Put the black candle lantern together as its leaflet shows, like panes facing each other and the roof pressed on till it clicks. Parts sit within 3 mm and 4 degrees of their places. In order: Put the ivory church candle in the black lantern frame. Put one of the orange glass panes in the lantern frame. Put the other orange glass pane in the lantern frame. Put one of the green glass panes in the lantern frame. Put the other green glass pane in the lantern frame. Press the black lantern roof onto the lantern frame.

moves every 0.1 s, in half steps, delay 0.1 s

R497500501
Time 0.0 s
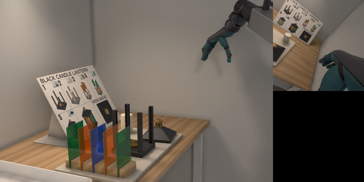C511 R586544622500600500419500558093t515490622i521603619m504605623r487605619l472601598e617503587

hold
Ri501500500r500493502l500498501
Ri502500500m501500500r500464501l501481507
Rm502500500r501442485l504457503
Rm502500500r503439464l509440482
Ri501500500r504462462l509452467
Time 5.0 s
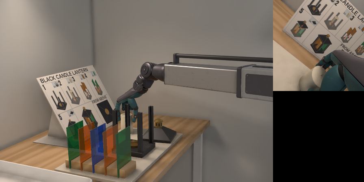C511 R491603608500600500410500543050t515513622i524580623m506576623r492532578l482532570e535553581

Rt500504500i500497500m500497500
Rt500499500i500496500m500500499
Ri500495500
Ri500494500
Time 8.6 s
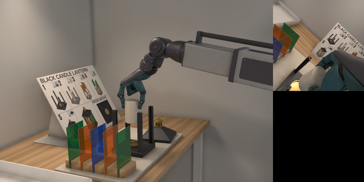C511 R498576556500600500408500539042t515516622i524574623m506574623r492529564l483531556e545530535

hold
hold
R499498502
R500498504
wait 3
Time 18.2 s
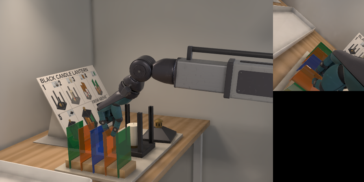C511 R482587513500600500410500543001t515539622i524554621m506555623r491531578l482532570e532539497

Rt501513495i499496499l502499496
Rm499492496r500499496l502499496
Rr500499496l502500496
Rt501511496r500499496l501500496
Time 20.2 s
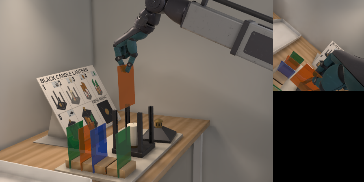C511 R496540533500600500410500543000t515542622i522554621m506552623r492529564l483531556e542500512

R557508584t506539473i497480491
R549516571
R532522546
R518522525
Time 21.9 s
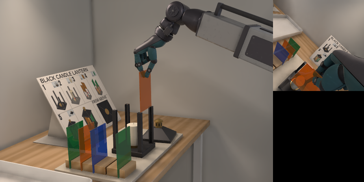C511 R510548550499600500405499531000t515541622i522554621m506552623r492529564l483531556e557507531

hold
hold
R501504503
R501520503
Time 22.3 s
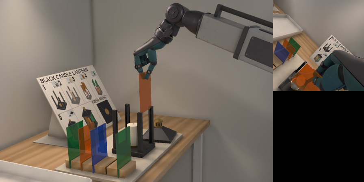C511 R510549550499600500405499531000t515541622i522554621m506552623r492529564l483531556e557508531

R501542503
R502566501499500502500
R502584501
R502588501499500502500
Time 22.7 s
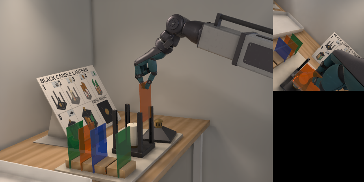C511 R510560550498600499405498531000t515541622i522554621m506552623r492529564l483531556e558515531

R501586503t504538474i497481491
R502576501
R502562501
R502544501i496483492
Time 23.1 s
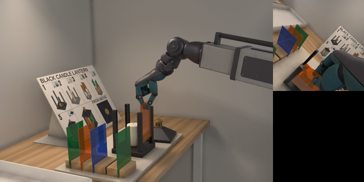C511 R511577551497600499405498531000t515541622i524554621m506552623r492529564l483531556e559531531

R502528501
R502514501
hold
hold
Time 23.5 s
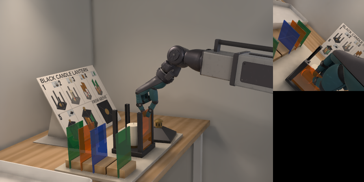C511 R511583551497600499405498531000t515541622i523554621m506552623r492529564l483531556e559536531

R499502502t502530483i498486494m499482489r500500499
R499504502t500511496i499495499m500493497
Rt500499500i499500500m500501500r499500500l499500500
R499502502i499501500r499500500l499500500
R499500502i500501500m499501500r500500499l501500500
R501496503t500500499i500502500r501500500l501500500
R501482503t500498500i501506501m500503500
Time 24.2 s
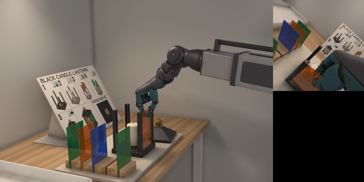C511 R511583551497600499405498531001t515539622i523556621m506554624r492529564l482531556e559536531

R499466502t500492499i501510500m500509499r500500503l500500502
R499446502t500489500i501513501m501512499l500500508
R495432497t500492500i500510500m501509499r499501509l499500511
R472438485500502500500l500500506
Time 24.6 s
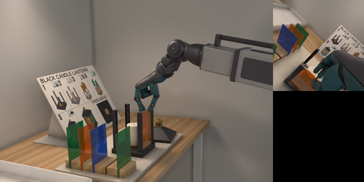C511 R511576551497600499405498531016t515533622i524566622m506562623r492529567l483531558e559531531

R443456470500504500500r499501504l500500505
R422478459501506498500i500499500r500501503l500500504
R412492452501506498500r500501503
R411500451500506500500t500501500i500498500r500501503l500501502
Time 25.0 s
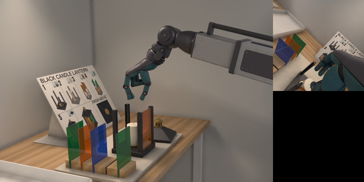C511 R500566545498600500406498533025t515529622i523571623m506566622r492530574l482531566e549522526

R411502451498508499500i500498500l500501502
R411500451500508500500i500497500
R411500451500508500500r500500501l500501502
R412506452500508500500i500497500
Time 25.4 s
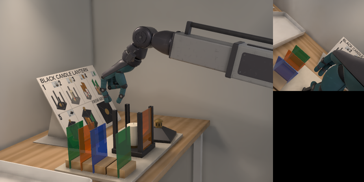C511 R481566534499600500408500539023t515529622i523568623m506566622r492531577l482531569e531521517

R416514454500506500500
R435528464500504500500
R457542475
R479542489500502500500
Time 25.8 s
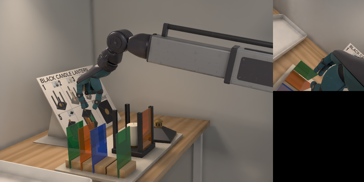C511 R464569524500600500410500543021t515529622i523566623m506566622r492531578l482532570e514524508

R494532499
R501518503
hold
hold
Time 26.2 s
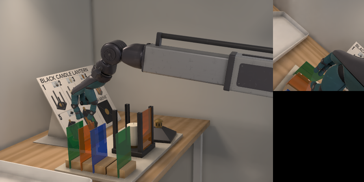C511 R461576522501600500410501544021t515529622i523565623m506566622r492531578l482532570e511529506

hold
R505512503t500503500i500499500m500497500
R507526504500498500500t500505500i500497500m500496500
R505540503m500496500
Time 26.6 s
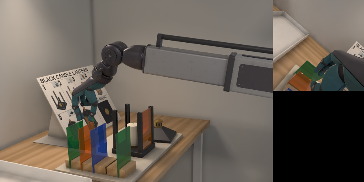C511 R462578522500600500410500544019t515531622i523565623m506565622r492531578l482532570e512530506

R504544502t500504500i500497500m500496500
R502536501t500504500i500497500m500496500
R501526503t500504500i500497499m500496500
R501512503t500504500i500496499m500496500
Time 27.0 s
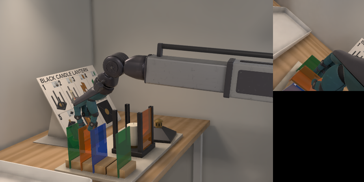C511 R462586522501600500410501543009t515536622i523561623m506560623r492531578l482532570e512537506

Rt500504500i500498500m500496500
Rt500504500i500501500m500496500
R499500502t500504500i500501500m500496500
Rt500499500i500498500m500501500
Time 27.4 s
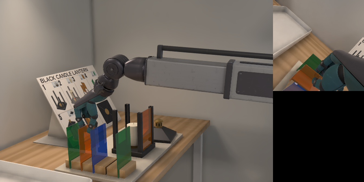C511 R462587523500600500410500543003t515540622i523559622m507556623r492531578l482532570e512539506

Rm500501500
Ri501500500
Ri500499500
Ri500496499
Ri500495499
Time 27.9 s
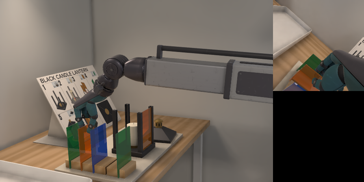C511 R462587522500600500410500543004t515539622i524558622m507556623r492531578l482532570e512539506

Ri500495499
Rt500505498i499499500m500497499r500500499
Rt501511496i499498499m499495498r500499497l501500498
Rt501513495i499497499m499494497r500499496l502499496
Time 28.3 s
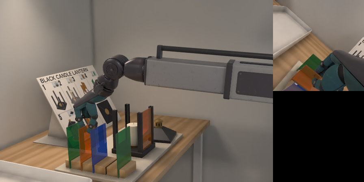C511 R462587522500600500410500543002t515538622i524554621m507556623r492531578l482532570e512539506

Rt501510496r500499496
Ri499495499r500499496l502499496
Rr500499496l501499496
Rr500499496l501499496
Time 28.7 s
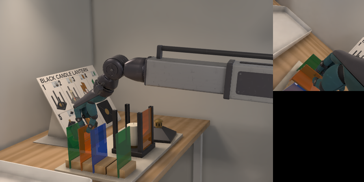C511 R462587522500600500410500543000t515541621i524555621m506555622r492530574l483531566e512539506

R501496503t502513495i498494498m500494497r500499496l501500496
R501478503t504526487i497488496m499487494r500499496
R501456503t507537475i496481491m498481488r500499496
R502426501t507538475i496480491m499480488r500500496l500500498
